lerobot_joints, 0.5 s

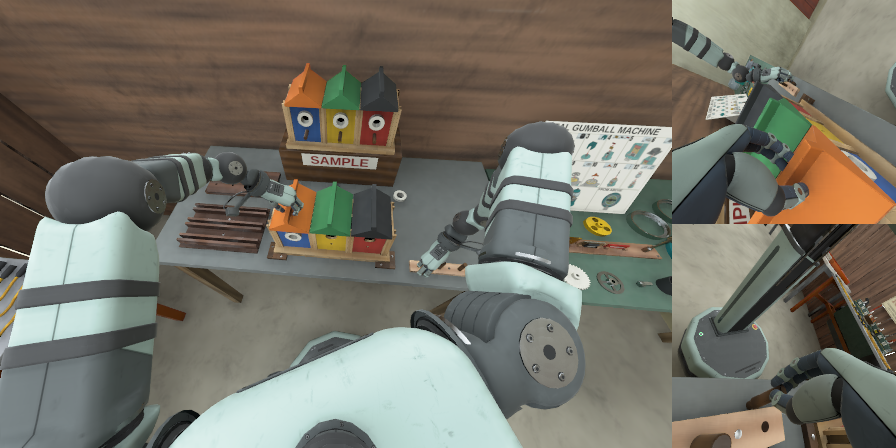R joints 109 43 -25 98 -30 -38 -149, 258 -398 814, 1 -1 -100, -34 94 -2, 5, tips 14 41 101, 20 56 106, 5 60 107, -9 34 55. L joints 114 -12 0 67 -55 -33 -71, 521 -29 985, 15 -8 -99, 43 90 0, 24, tips 13 -21 104, 20 -57 105, 6 -58 105, -8 -34 55. Torso joints 799. Base. Camera 117 -26 1518, 49 -19 -85, -35 -94 0
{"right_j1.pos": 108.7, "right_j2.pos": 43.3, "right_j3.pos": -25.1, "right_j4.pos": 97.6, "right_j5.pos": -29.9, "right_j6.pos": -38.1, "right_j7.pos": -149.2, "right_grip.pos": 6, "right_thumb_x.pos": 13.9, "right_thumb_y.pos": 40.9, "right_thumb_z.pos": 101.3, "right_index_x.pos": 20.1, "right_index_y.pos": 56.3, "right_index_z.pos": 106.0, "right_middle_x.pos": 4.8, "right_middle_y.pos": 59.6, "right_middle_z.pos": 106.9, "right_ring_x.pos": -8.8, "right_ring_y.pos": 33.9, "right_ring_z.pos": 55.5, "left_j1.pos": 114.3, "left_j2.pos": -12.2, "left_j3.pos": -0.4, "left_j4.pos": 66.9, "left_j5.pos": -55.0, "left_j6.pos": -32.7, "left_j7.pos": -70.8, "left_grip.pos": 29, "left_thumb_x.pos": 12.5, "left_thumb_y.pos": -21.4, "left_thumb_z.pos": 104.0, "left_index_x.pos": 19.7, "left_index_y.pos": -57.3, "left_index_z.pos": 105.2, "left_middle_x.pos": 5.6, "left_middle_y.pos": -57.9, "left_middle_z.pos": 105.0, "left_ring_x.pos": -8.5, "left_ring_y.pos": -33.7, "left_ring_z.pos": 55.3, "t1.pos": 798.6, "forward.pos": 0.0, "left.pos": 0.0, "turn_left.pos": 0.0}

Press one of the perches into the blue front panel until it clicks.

{"right_j1.pos": 114.7, "right_j2.pos": 40.4, "right_j3.pos": -29.0, "right_j4.pos": 103.5, "right_j5.pos": -29.9, "right_j6.pos": -36.4, "right_j7.pos": -149.7, "right_grip.pos": 0, "right_thumb_x.pos": 13.5, "right_thumb_y.pos": 51.0, "right_thumb_z.pos": 96.1, "right_index_x.pos": 19.5, "right_index_y.pos": 53.8, "right_index_z.pos": 105.8, "right_middle_x.pos": 4.9, "right_middle_y.pos": 52.9, "right_middle_z.pos": 104.6, "right_ring_x.pos": -8.8, "right_ring_y.pos": 34.0, "right_ring_z.pos": 55.5, "left_j1.pos": 112.8, "left_j2.pos": -12.2, "left_j3.pos": -0.5, "left_j4.pos": 65.6, "left_j5.pos": -54.8, "left_j6.pos": -32.6, "left_j7.pos": -71.5, "left_grip.pos": 22, "left_thumb_x.pos": 13.0, "left_thumb_y.pos": -27.1, "left_thumb_z.pos": 103.0, "left_index_x.pos": 19.7, "left_index_y.pos": -54.5, "left_index_z.pos": 104.7, "left_middle_x.pos": 5.6, "left_middle_y.pos": -55.9, "left_middle_z.pos": 105.0, "left_ring_x.pos": -8.5, "left_ring_y.pos": -33.7, "left_ring_z.pos": 55.5, "t1.pos": 798.7, "forward.pos": 0.2, "left.pos": -0.1, "turn_left.pos": 0.0}
